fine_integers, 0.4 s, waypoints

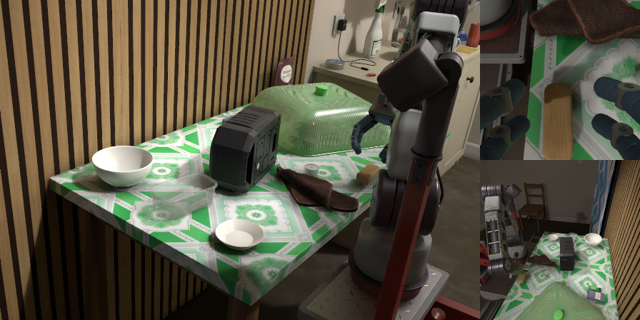R 505 -261 841, -2 62 -79, 100 3 0, 58, tips 18 -37 147, 18 37 146, -18 37 146, -18 -37 147. Base. Camera 41 1013 1413, 51 -74 -43, -80 -60 8
50546,-26121,84078,-18078,-18602,-6245,5838,1842,-3723,14686,1842,3715,14643,-1842,3715,14643,-1842,-3665,14699,0,0,0

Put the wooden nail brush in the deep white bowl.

50274,-25605,79524,-18174,-18533,-6262,5819,1842,-3803,14704,1842,3695,14703,-1842,3695,14703,-1842,-3698,14703,-2,-12,-1
